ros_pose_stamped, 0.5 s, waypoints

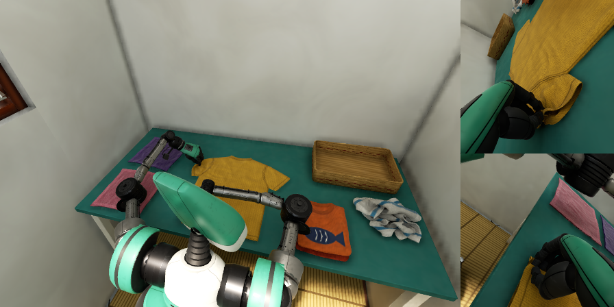R 375 171 813, -1 -2 -100, -2 100 -2, 0, tips 18 49 116, 20 62 123, 4 65 122, -13 70 122, -28 72 109. L 727 283 819, 29 -5 -96, -4 100 -7, 0, tips 18 -52 120, 23 -61 127, 3 -51 123, -12 -49 122, -27 -51 109. Base. Camera -135 -209 1651, 74 25 -62, 30 -95 -4
right_pose: {position: {x: 0.3750, y: 0.1710, z: 0.8135}, orientation: {x: 0.011, y: -1.000, z: 0.011, w: 0.004}}
right_gripper: {position: 0.0000}
right_thumb: {thumb_x: 0.0176, thumb_y: 0.0485, thumb_z: 0.1164}
right_index: {index_x: 0.0203, index_y: 0.0619, index_z: 0.1226}
right_middle: {middle_x: 0.0039, middle_y: 0.0651, middle_z: 0.1222}
right_ring: {ring_x: -0.0126, ring_y: 0.0695, ring_z: 0.1216}
right_little: {little_x: -0.0277, little_y: 0.0717, little_z: 0.1093}
left_pose: {position: {x: 0.7272, y: 0.2828, z: 0.8186}, orientation: {x: -0.024, y: 0.988, z: -0.030, w: 0.147}}
left_gripper: {position: 0.0000}
left_thumb: {thumb_x: 0.0178, thumb_y: -0.0521, thumb_z: 0.1196}
left_index: {index_x: 0.0233, index_y: -0.0611, index_z: 0.1273}
left_middle: {middle_x: 0.0030, middle_y: -0.0506, middle_z: 0.1227}
left_ring: {ring_x: -0.0124, ring_y: -0.0488, ring_z: 0.1218}
left_little: {little_x: -0.0275, little_y: -0.0513, little_z: 0.1094}
base: {forward: 0.0000, left: 0.0000, turn_left: 0.000}

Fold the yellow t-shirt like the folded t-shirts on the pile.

right_pose: {position: {x: 0.3756, y: 0.1660, z: 0.8096}, orientation: {x: 0.011, y: -1.000, z: 0.013, w: 0.005}}
right_gripper: {position: 0.0037}
right_thumb: {thumb_x: 0.0165, thumb_y: 0.0413, thumb_z: 0.1217}
right_index: {index_x: 0.0206, index_y: 0.0585, index_z: 0.1233}
right_middle: {middle_x: 0.0039, middle_y: 0.0621, middle_z: 0.1239}
right_ring: {ring_x: -0.0126, ring_y: 0.0605, ring_z: 0.1217}
right_little: {little_x: -0.0278, little_y: 0.0625, little_z: 0.1094}
left_pose: {position: {x: 0.7275, y: 0.2826, z: 0.8164}, orientation: {x: -0.023, y: 0.989, z: -0.029, w: 0.146}}
left_thumb: {thumb_x: 0.0209, thumb_y: -0.0778, thumb_z: 0.1025}
left_index: {index_x: 0.0188, index_y: -0.0320, index_z: 0.1142}
left_middle: {middle_x: 0.0044, middle_y: -0.0438, middle_z: 0.1191}
left_little: {little_x: -0.0274, little_y: -0.0513, little_z: 0.1094}
